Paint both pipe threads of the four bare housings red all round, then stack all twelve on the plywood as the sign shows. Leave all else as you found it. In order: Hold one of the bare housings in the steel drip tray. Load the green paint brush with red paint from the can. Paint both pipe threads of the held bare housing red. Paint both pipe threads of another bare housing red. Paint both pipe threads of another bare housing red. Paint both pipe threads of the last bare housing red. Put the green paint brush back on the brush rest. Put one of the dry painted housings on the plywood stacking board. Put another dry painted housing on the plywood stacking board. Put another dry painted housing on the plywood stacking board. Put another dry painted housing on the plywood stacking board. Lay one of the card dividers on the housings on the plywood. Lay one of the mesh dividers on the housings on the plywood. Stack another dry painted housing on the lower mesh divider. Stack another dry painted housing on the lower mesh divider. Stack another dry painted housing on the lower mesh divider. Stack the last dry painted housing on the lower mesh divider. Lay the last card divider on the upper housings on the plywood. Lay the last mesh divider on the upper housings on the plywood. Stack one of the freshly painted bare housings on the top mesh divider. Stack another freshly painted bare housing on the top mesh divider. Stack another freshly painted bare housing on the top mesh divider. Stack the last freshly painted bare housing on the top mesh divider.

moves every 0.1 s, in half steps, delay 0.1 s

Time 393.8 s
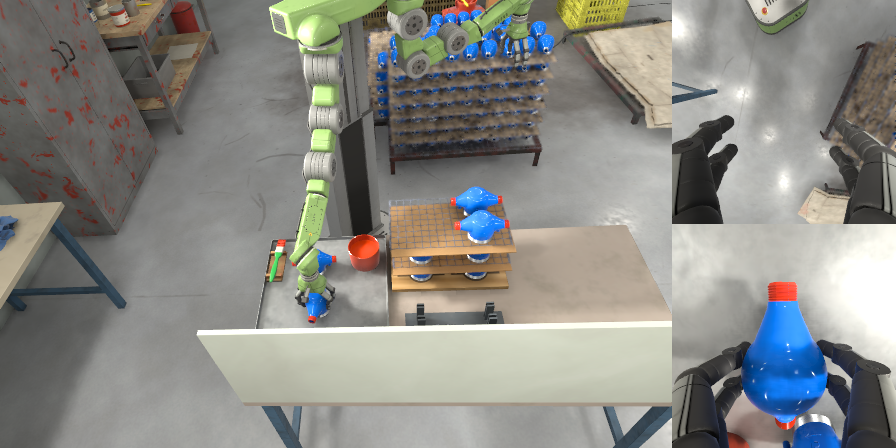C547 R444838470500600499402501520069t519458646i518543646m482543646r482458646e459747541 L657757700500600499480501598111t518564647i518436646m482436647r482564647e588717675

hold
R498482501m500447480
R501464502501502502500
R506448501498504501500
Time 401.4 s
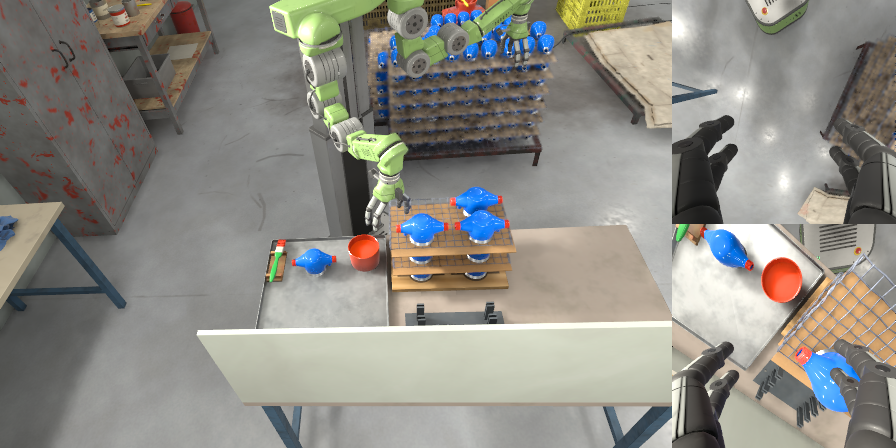C547 R508770500491599494584510553112t519436647i518564646m482564647r482437647e482737568 L657757700500600499480501598111t518564647i518436646m482436647r482564647e588718676

R454514502499538506500
R454516502499538506500
R452518503498538504500
R451518502498538504500
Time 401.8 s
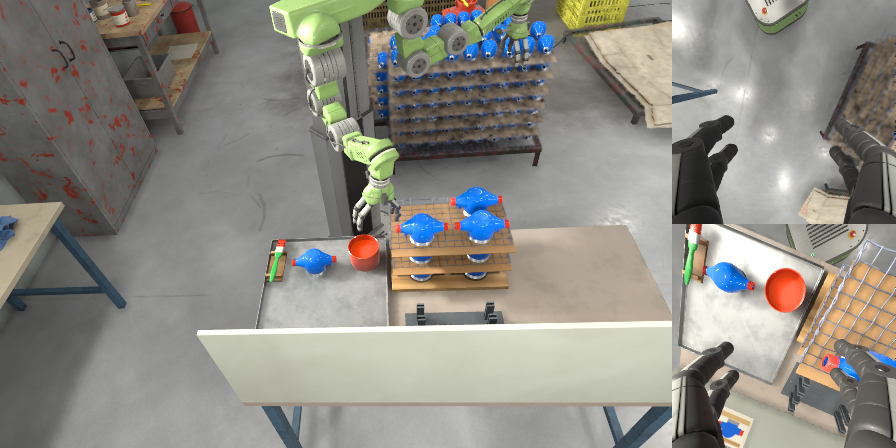C547 R499773500487599496595514528112t519436647i518564646m482564647r482437647e480739569 L657757700500600499480501598111t518564647i518436646m482436647r482564647e588718676

R452518503501538504500
R454520502501538504500
R454520502499538506500
R452522503499538506500
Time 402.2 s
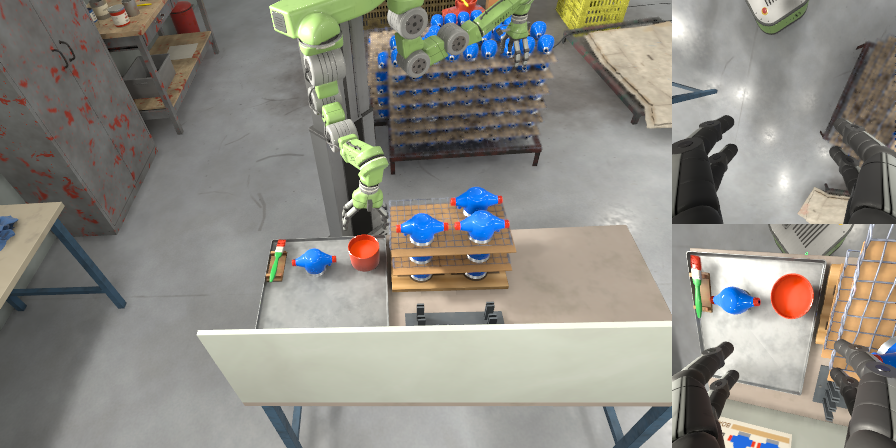C547 R488777501483599501598517497112t519436647i518564646m482564647r482437647e477740570 L657757700500600499480501598111t518564647i518436646m482436647r482564647e588718676

R452522503501540504500
R452522503500538503500
R451524502501538504500
R452526503501538504500
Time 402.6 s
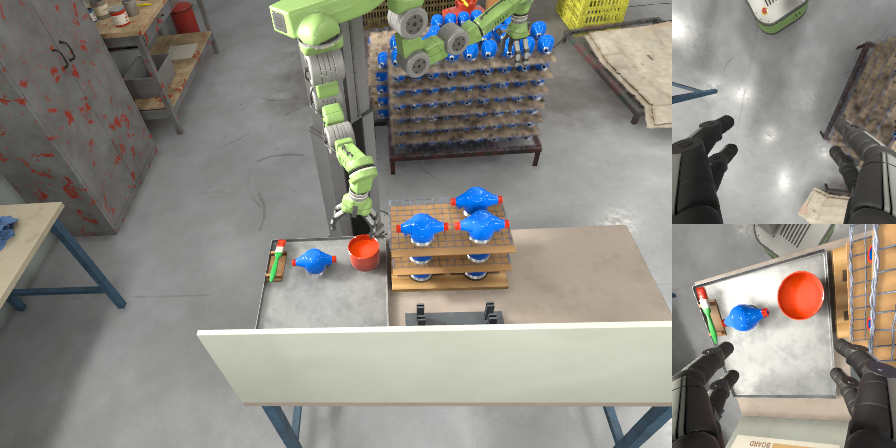C547 R480782502481598505594520473112t519436647i518564646m482564647r482437647e475742570 L657757700500600499480501598111t518564647i518436646m482436647r482564647e588718676

R454528502501538504500
R454528502502538503500
R452528503502538503500
R452528503502538503500
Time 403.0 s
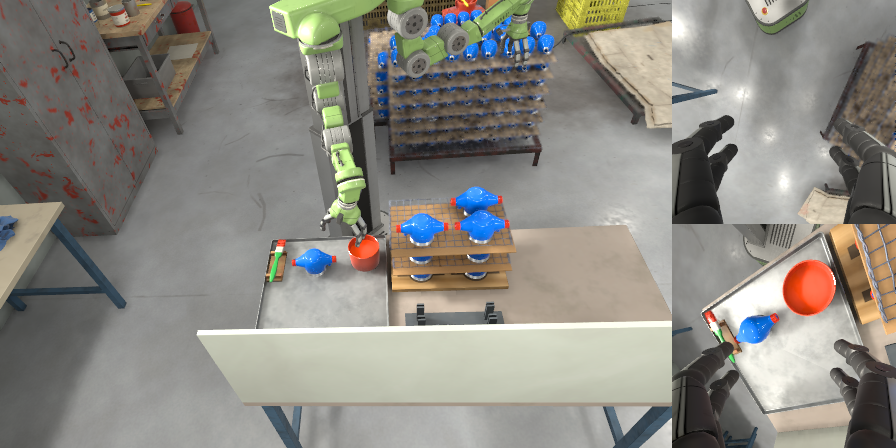C547 R471788502481597512582523448112t519436647i518564646m482564647r482437647e473745569 L657757700500600499480501598111t518564647i518436646m482436647r482564647e588718676

R452530503501538504500
R454530505502538503500
R454532505502538503500
R456534505502538503500
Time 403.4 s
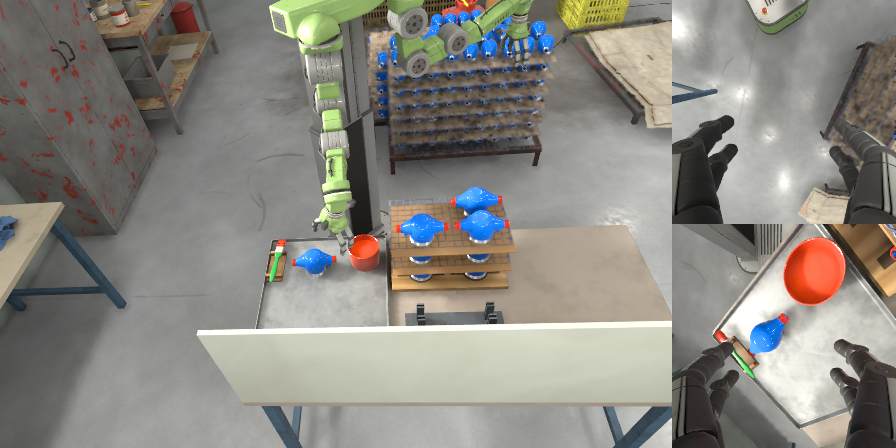C547 R460795504484597520562526426112t519436647i518564646m482564647r482437647e470748567 L657757700500600499480501598111t518564647i518436646m482436647r482564647e588718676

R456534505502538503500
R456534505504538502500
R455536507504538502500
R458538507504538502500
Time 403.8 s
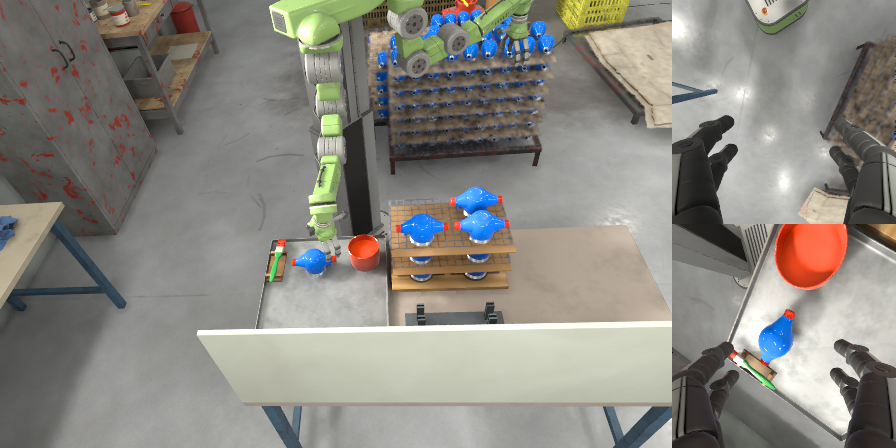C547 R452801505488596526541529414112t519436647i518564646m482564647r482437647e467752564 L657757700500600499480501598111t518564647i518436646m482436647r482564647e588718676

R458540507504538502500
R460540507502538503500
R463542511501536502500
R470540510503530500500
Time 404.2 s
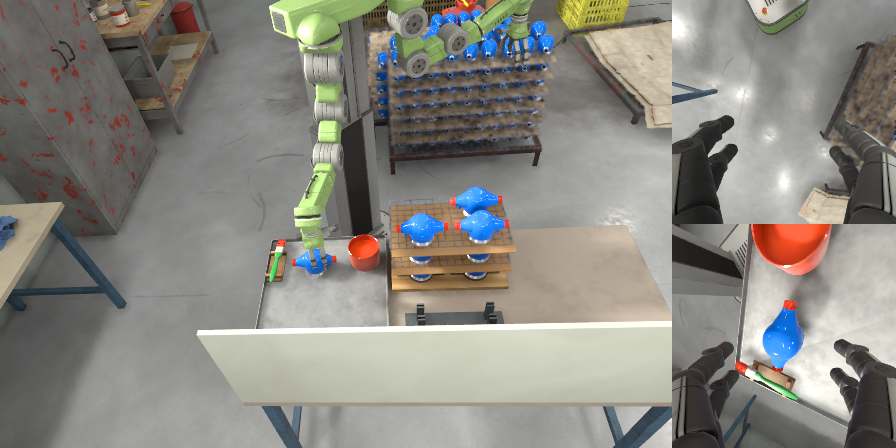C547 R444810506495595531515532406112t519436647i518564646m482564647r482437647e463757562 L657757700500600499480501598111t518564647i518436646m482436647r482564647e588718676

R477536510503524500500
R486532511500514500500
R490528510
R495518506
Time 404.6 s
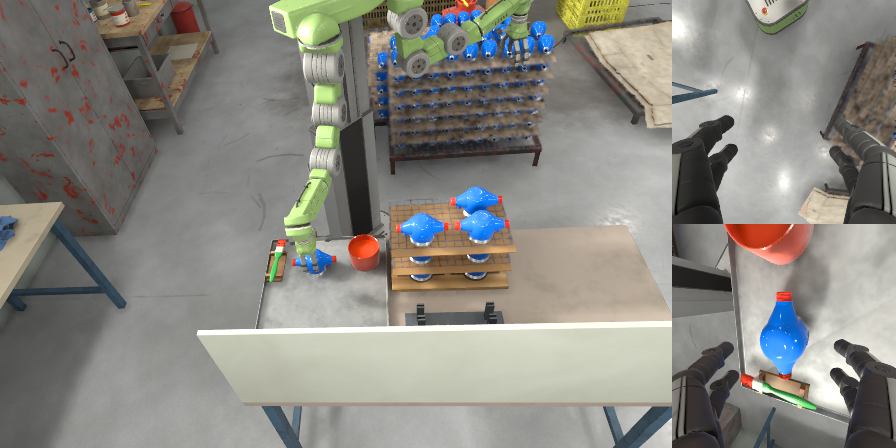C547 R441818508500594533501533406112t519436647i518564646m482564647r482437647e461760562 L657757700500600499480501598111t518564647i518436646m482436647r482564647e588718676

hold
hold
R500498503500500500500
hold
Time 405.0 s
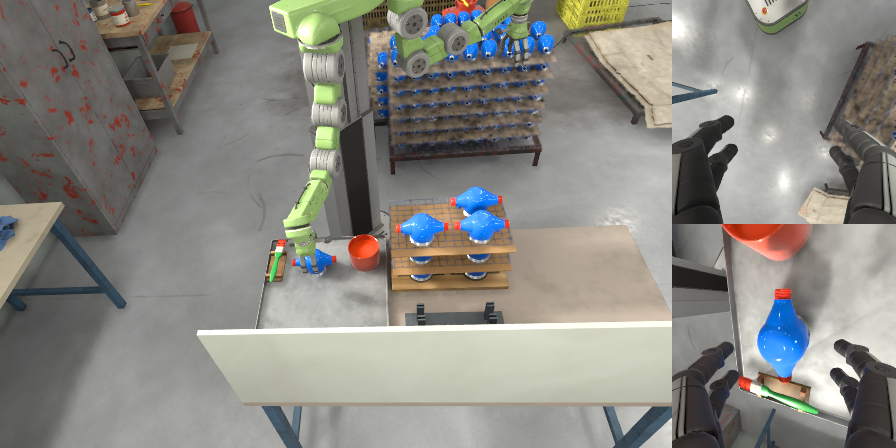C547 R440819509499594533502533406112t519436647i518564646m482564647r482437647e461760562 L657757700500600499480501598111t518564647i518436646m482436647r482564647e588718676

R498500501
hold
R498502501t500504500i500497500m500499499r500502499
R499510506t500509500i500491500m500493499r500507499
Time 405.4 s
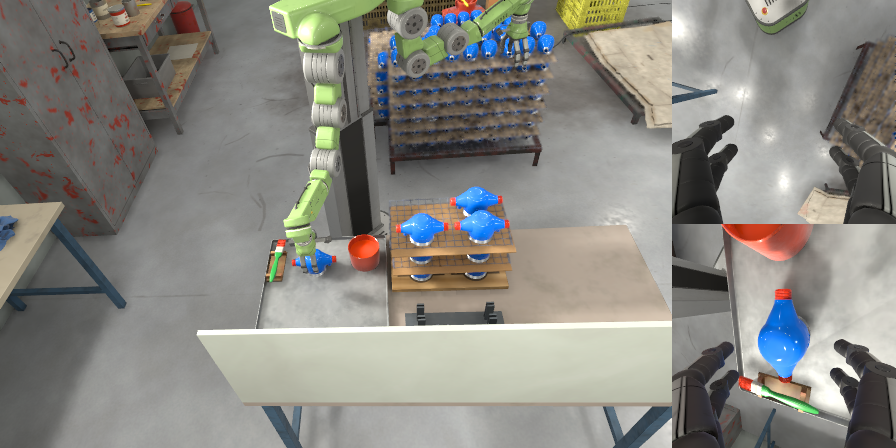C547 R440819509499594533502533406112t519436647i518564646m482564647r482437647e461760562 L657757700500600499480501598111t518564647i518436646m482436647r482564647e588718676

R499524508t500512500i500487500m500489500r500511500
R499542516t500509500i500487500m500488500r500512500
R500554520t500506500i500487500m500487500r500513500
R500560523498502501500t500504500i500487500m500488500r500512500
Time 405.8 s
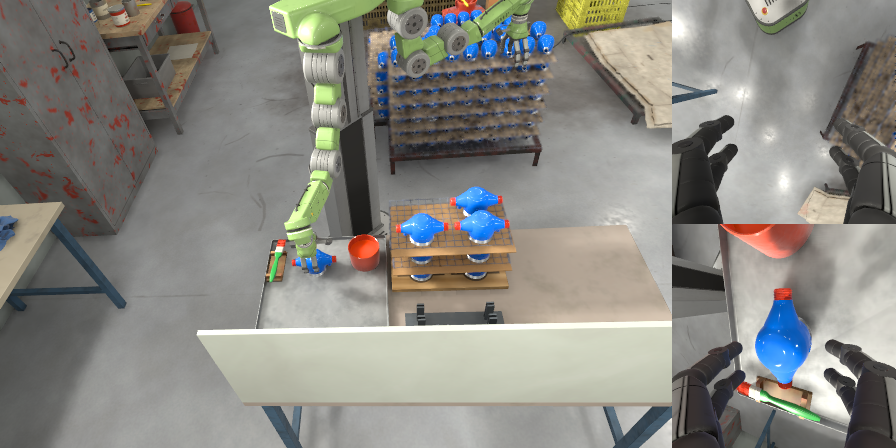C547 R441826511499594533502533406086t519448647i518550646m482552647r482448647e462763565 L657757700500600499480501598111t518564647i518436646m482436647r482564647e588718676

R499558521t500504500i500494500m500488500r500511500
R499546518t500506500i500495500m500495500r500505500
R500532513499500498500t500508500i500499500m500501500r500501500
R500520510t500498500m500498500r500502500
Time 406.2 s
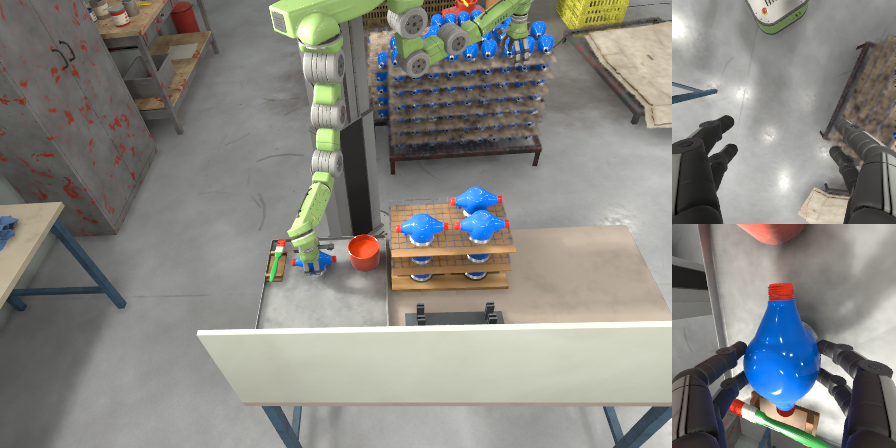C547 R440836514499595532501532405076t519453647i518545646m482545646r482454646e462765567 L657757700500600499480501598111t518564647i518436646m482436647r482564647e588718676

Rt500511500i500476498m500475497r500523498
Rt500526496i500455489m500454488r500543490
Rt500538491i500444479m500443478r500557480
Rm500445479
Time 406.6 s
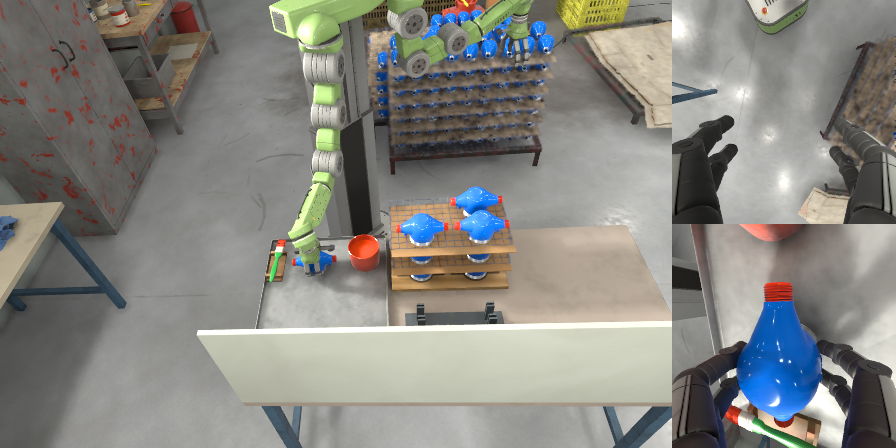C547 R441837515500595532501532405073t519454647i518543646m482543646r482453646e463765568 L657757700500600499480501598111t518564647i518436646m482436647r482564647e588718676

Ri500447480
Rt499537491
hold
hold
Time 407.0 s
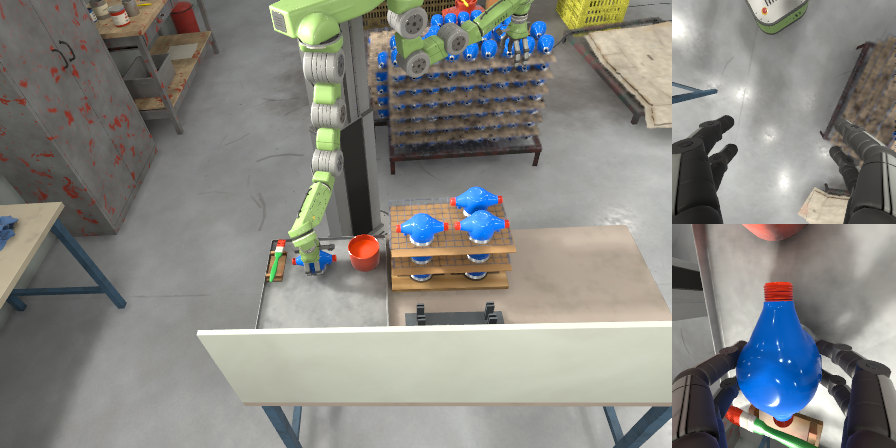C547 R441837515500595532501532405072t520454646i518542646m482543646r482454646e463765568 L657757700500600499480501598111t518564647i518436646m482436647r482564647e588718676

R497484500
R499466498503498500500
R504452495500494500500
R511446492500488500500
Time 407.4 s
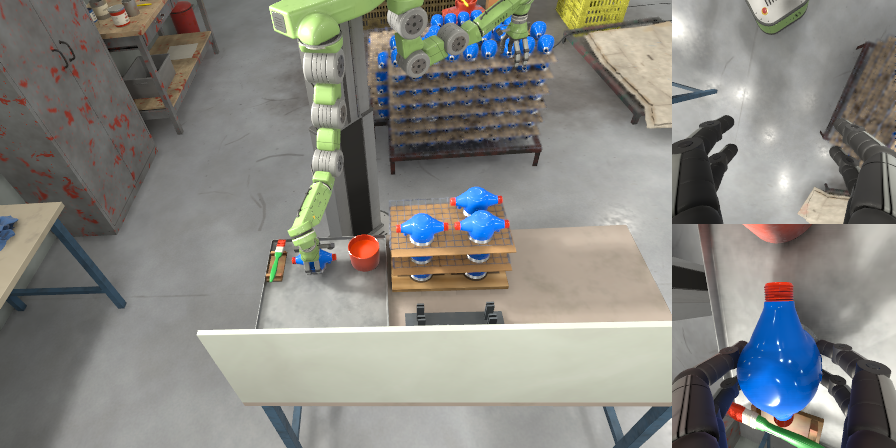C547 R441834515499595532502532405072t520455646i518543646m482543646r482454646e463765569 L657757700500600499480501598111t518564647i518436646m482436647r482564647e588718676

R521440491502478499500
R528436487502468499500
R532438486500464500500
R536442485501462502500
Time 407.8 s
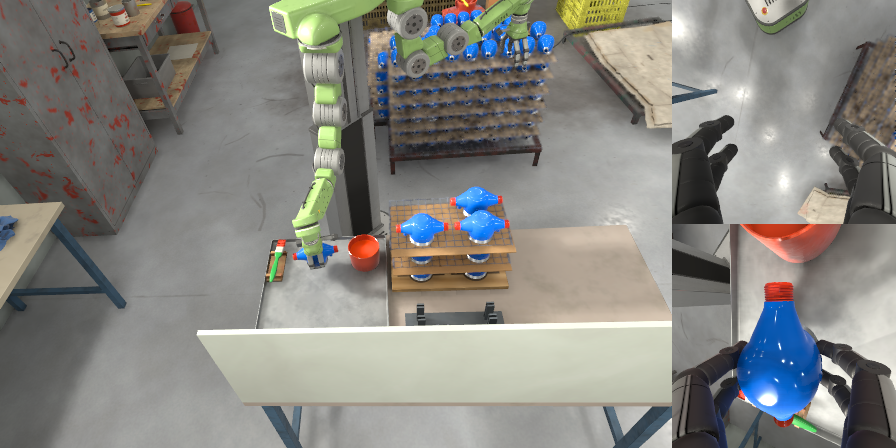C547 R445822513494595532519532407072t520455646i518543646m482543646r482454646e465763569 L657757700500600499480501598111t518564647i518436646m482436647r482564647e588718676

R538446484501462502500
R539448485502462499500
R539450488502462499500
R542450489502460499500
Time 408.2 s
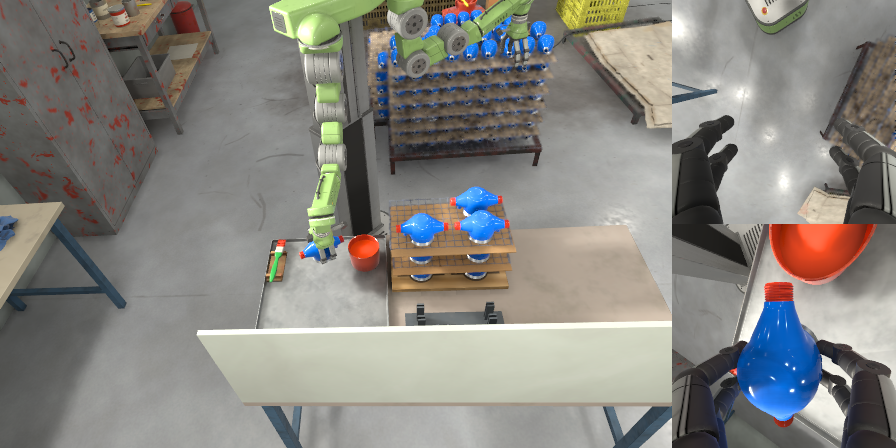C547 R455810509484594528546533418072t520455646i518543646m482543646r482454646e469758568 L657757700500600499480501598111t518564647i518436646m482436647r482564647e588718676

R543452490500460500500
R543452490500462500500
R544454492500462500500
R544456492500462500500
